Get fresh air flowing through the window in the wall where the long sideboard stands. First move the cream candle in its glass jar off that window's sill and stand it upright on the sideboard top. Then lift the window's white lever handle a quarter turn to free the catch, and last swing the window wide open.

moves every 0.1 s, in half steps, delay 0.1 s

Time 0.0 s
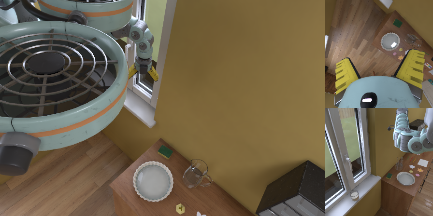C548 R497641421500600500600500508087e458594429

hold
R500502500
R500510500e500510500
R500520500e500520500
R500528500e500530500
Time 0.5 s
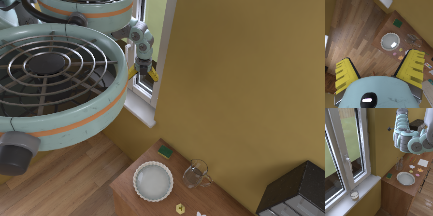C548 R497642421500600500600500508087e458594429

R500536500e500538500
R500546500e500546500
R500554500e498550500
R500558500e498552500
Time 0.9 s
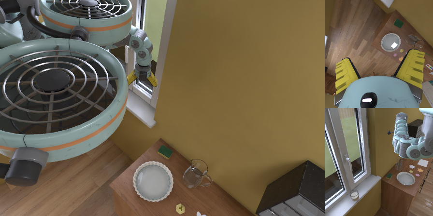C548 R497651421500600500600500508087e458602429

R500554500e498550500
R500546500e500546500
R500546500e500546500
R500548500e500548500
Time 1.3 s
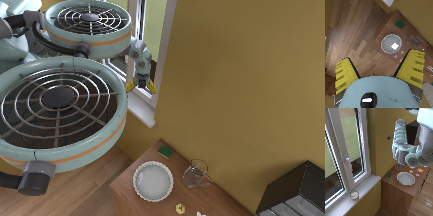C548 R497662421500600500600500508087e458613429

R498548500e500548500
R500542500e500542500
R500542500e500542500
R500540500e500542500
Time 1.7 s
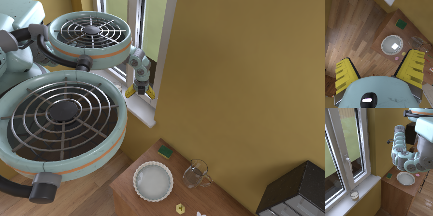C548 R497672421500600500600500508087e458623429

R500542500e500544500
R500544500e500544500
R500546500e500544500
R500544500e500544500
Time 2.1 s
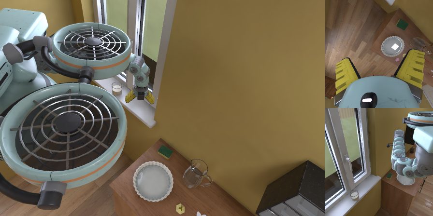C548 R497681421500600500600500508087e458632429

R500542500e500544500
R500546500e500546500
R500546500e500546500
R500546500e500546500
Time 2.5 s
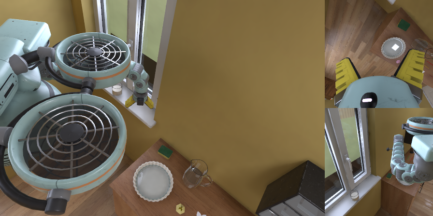C548 R497691421500600500600500508087e458641429

R500544500e500546500
R500542500e500544500
R500538500e500542500
R500530500e500536500
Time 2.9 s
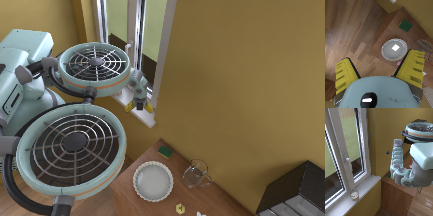C548 R497700421500600500600500508087e458651429

R500520500e498524498
R500510500
hold
hold
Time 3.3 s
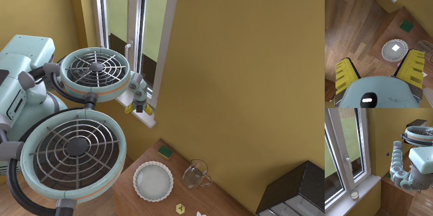C548 R497703421500600500600500508087e458656429

hold
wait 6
R507504513492502497460
R512508531481502491460e494504549
R518514553471502486460e486506577
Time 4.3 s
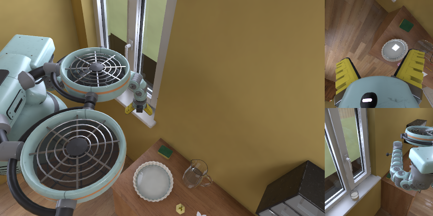C548 R498704423501600496600499507087e457657434

R523518566464506479500e479512594
R523528585459508469500e466532605
R520534601461510459460
R509542612470512454460
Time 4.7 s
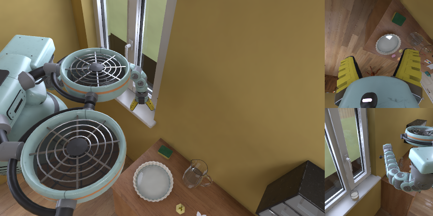C548 R502708435514596474599487505076e454660448

R495548615484512451462
R479550614496512454500
R464550609507514457500
R454548604517514463500
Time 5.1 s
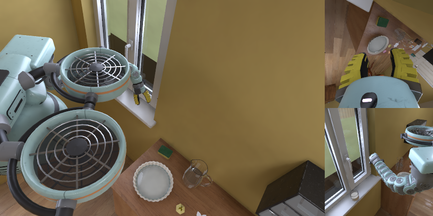C548 R501717458539582459590457500044e442675464

R446548601526512470500
R437546595534514477500
R431542594541514485500
R425538590548516496500
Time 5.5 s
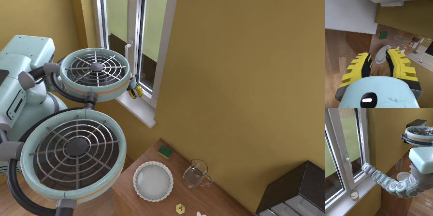C548 R490726479554578468577439482032e431687469

R422534586552516504500
R420528582555514514500
R422524574556514522500
R431516566554512526500e492530481
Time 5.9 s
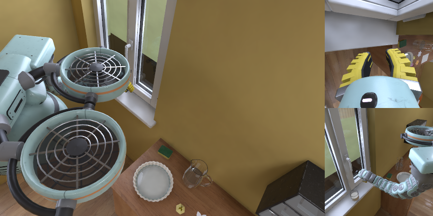C548 R471734500549587496575456450032e425696467

R438510557552510526500
R452502548548508524500
R461504537542508523500
R470508530538506521500
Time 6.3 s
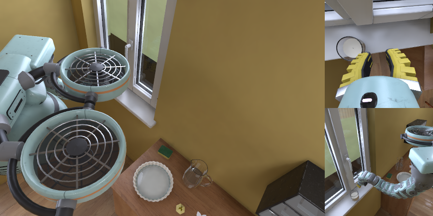C548 R458736511533591525575490435032e423701463

R478516528532504520500
R490526521523504512500
R497532514515502507500
R500522506
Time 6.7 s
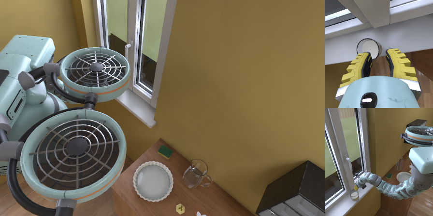C548 R454739516525588540573511432032e422705461

R504508500502500502500
hold
hold
R502524506
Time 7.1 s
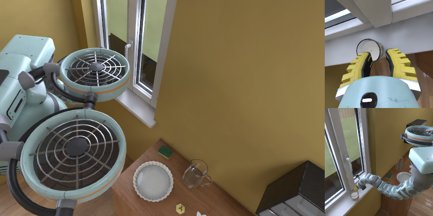C548 R454742517523587543572514432032e422706460

R505550510
R505560510
R505552510
R505544510
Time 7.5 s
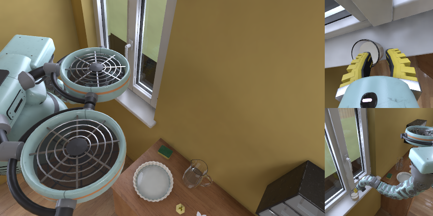C548 R455750518523587543572514432032e422708461

R505532508
R502516504
hold
R500502500
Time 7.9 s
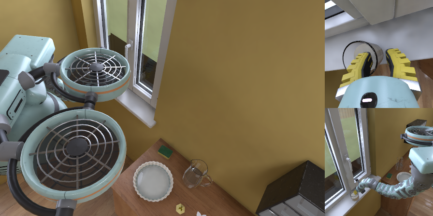C548 R456757520523587543572514432032e422709462

R502502500500500500468
hold
R500500500
hold
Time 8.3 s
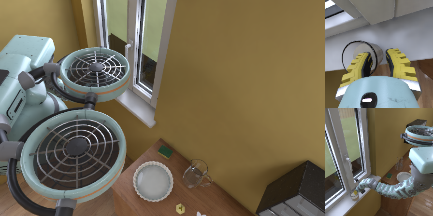C548 R456758520523587543572514433032e422710462

hold
hold
hold
hold
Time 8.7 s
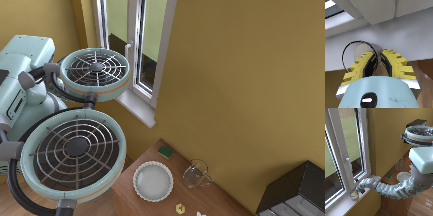C548 R455758520523587543572514433006e422710463

hold
hold
R500500500
R498488498
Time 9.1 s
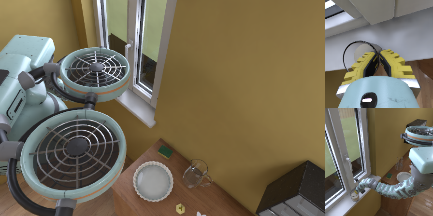C548 R456758520523587543572514432002e422709463

R498474496
R496460496
R494452494
R494468494
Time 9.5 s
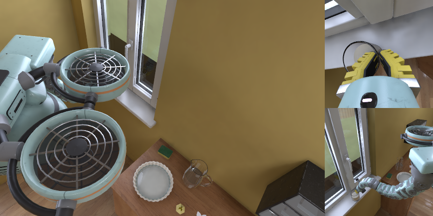C548 R455753519523588542573513433002e422709461

R498486500
hold
hold
hold
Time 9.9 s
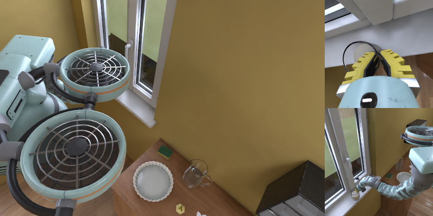C548 R454750518523588542572514432002e421709460

hold
R500496502
R500496504
hold
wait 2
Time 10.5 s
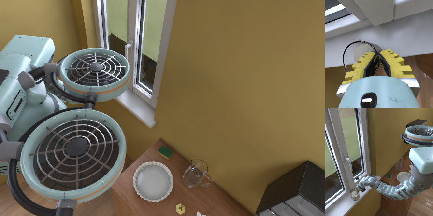C548 R454750518523587543572514432002e421708461

R506492479500504500500
R513488457500510498500
R519490430500516496500
R524490416500520496500
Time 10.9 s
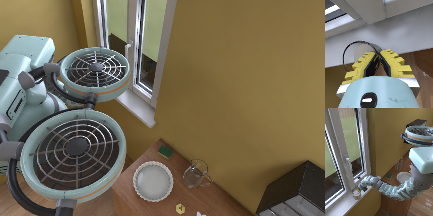C548 R455748512526587541570513429002e421710457

R528492396498524498500
R531494385498528500500
R531498377500530500500
R529502377500530500500
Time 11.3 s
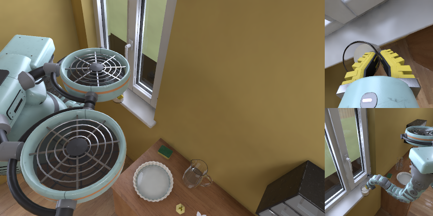C548 R461747490534588534556511418002e421713442

R528504375500532500500
R528504375500532500500
R528506373500534502500
R526506374500534500500
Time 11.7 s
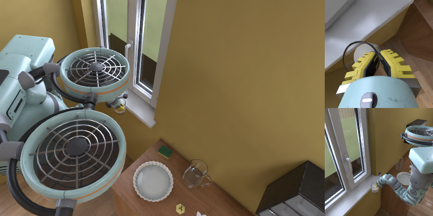C548 R467748460541588525534511406002e417717422

R526508374500536500500
R522508374500536500500
R524506374500536500500
R522508374500536500500
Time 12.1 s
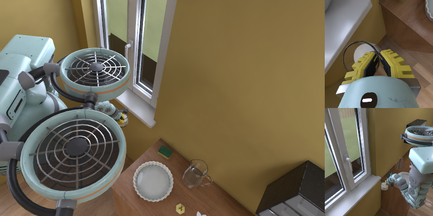C548 R471750437545588515512511401002e414718413

R518512374500536500500
R516512374500538500500
R514510373500538500500
R514510375500538500500e500498454
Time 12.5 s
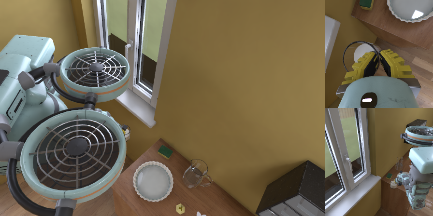C548 R475753410547588502485511402002e412719403

R514510373500538500500e506496451
R514508373500538498500e510494453
R510510377500536500500
R509510379498536500500
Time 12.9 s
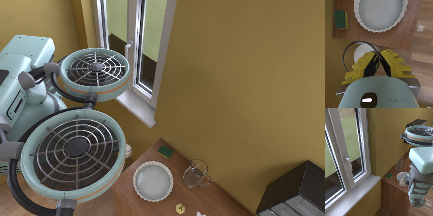C548 R478756384546588489459511409002e413718394

R507508389500534498500
R504510401500530498500
R504512417500526500500
R505516431500522500500
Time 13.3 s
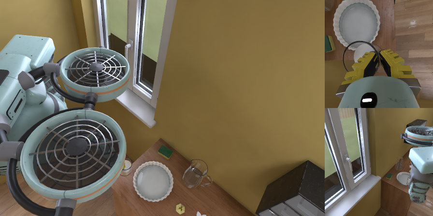C548 R480759361542588478439510421002e418717385

R502522454500514498500
R502528474500508498500
R499520492500504500500
hold
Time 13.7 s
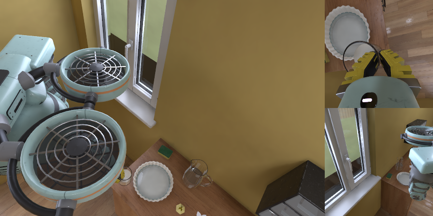C548 R480765352540588474432510428002e421717382

hold
hold
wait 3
R502498500
hold
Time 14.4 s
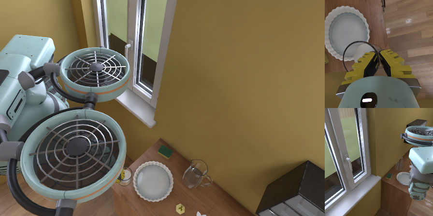C548 R480765352540588474432510428002e421717382

hold
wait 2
R500506500e500508500
R500520500e500522500
R500536500e498536500
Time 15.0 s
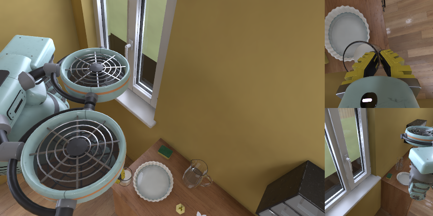C548 R480766352540588474432510428002e422717382

R500546500e500544500
R500546500e500544500
R500540500e498542500
R502538500e498542498
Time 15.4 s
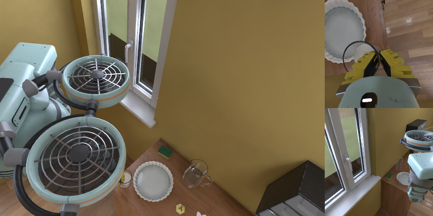C548 R480776352540588474432509428002e422726383

R500542500e498544498
R500542502e498544500
R500540502e498542500
R502536500e498540498
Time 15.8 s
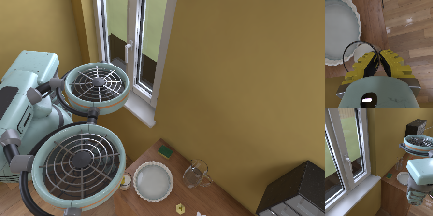C548 R480785352540588474432510428002e422735383

R500526500e498538496
R500512500
hold
hold
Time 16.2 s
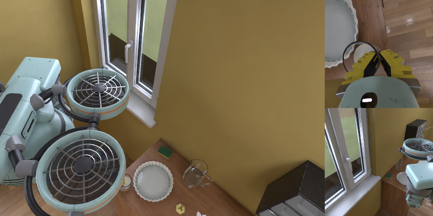C548 R480790352540588474432510428002e422742382

R500504500500500500525
hold
hold
hold
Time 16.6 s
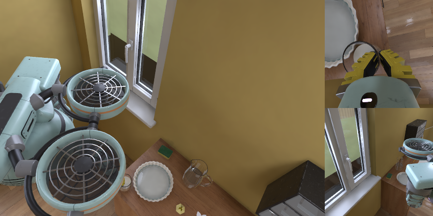C548 R480790352540588474432509428006e422742382

hold
hold
hold
hold
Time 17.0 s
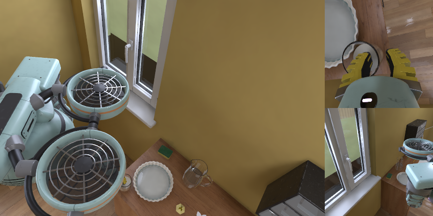C548 R480790352540588474432510428033e422742382

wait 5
R498502500
hold
hold
hold
R496476502
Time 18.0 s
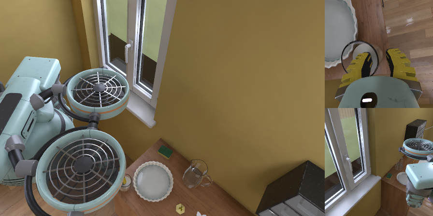C548 R480791352540588474432510428033e421742382

R490452507
R485426515
R482416529502494500500
R492412555508482493500
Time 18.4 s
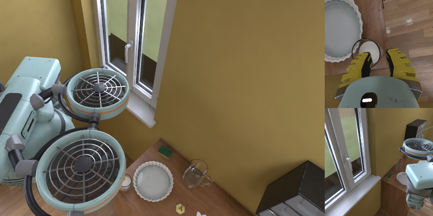C548 R477779354540588474432510427033e418740382

R506416580511470489500
R518428601515460483500
R527438610518454479500
R529446616522452474500e494494500
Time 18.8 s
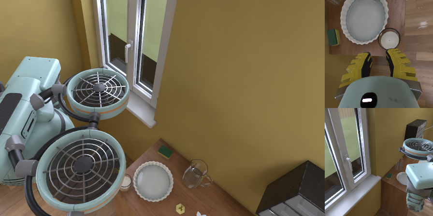C548 R479762372553584492452522415033e415736383

R525450620524450474500e496494496
R518452623524452476500e503502514
R516450625524452474500e510510529
R512450625524454472500e515512535
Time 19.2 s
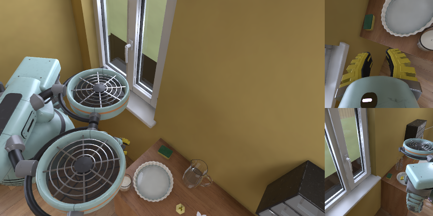C548 R483751397565572525488542410033e415735385

R508450624522456474500
R503448622522458474500
R501446622520460472500
R497446621520464472500
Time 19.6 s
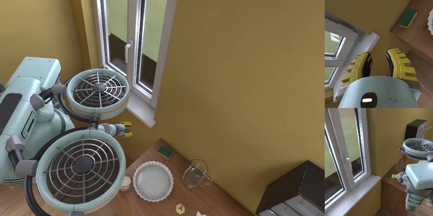C548 R485741422564554555524554419033e418738393

R493446619518466473500
R489444617518470471500
R487444617516472469500
R483444618514476469500
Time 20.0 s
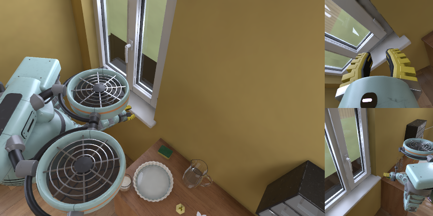C548 R483728451557531576555554437033e422739406

R479442616514478469500
R473442614511480467500
R469444613509482465500
R463440611507484463500
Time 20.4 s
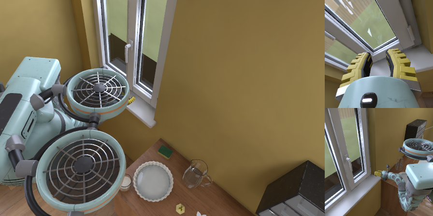C548 R479718472550514585573545449033e424738415

R458440608507486463500
R454440604505490461500
R451440598503492460500
R453440590503494462500
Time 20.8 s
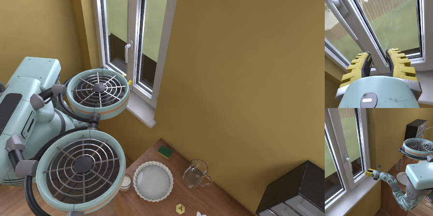C548 R470705494544498590587525458033e426736426

R458446579501498464500
R465454569500502470500
R477464562498504478500
R492474553499506488500
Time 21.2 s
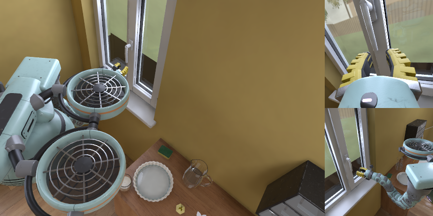C548 R462695511541489591591504459033e426732439

R503482542498506494500
R504494524
hold
hold
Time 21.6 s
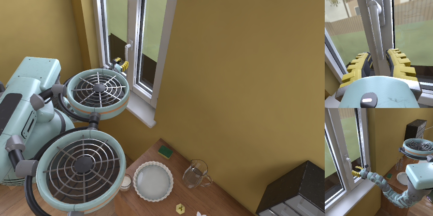C548 R462692518543488590590500457033e426729447

hold
R502498500
hold
R502498500
R504498500
hold
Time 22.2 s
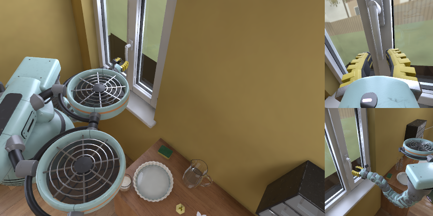C548 R462692518543488590590500457033e426729447

hold
hold
R508498519
R517496541500502502500
R522494548
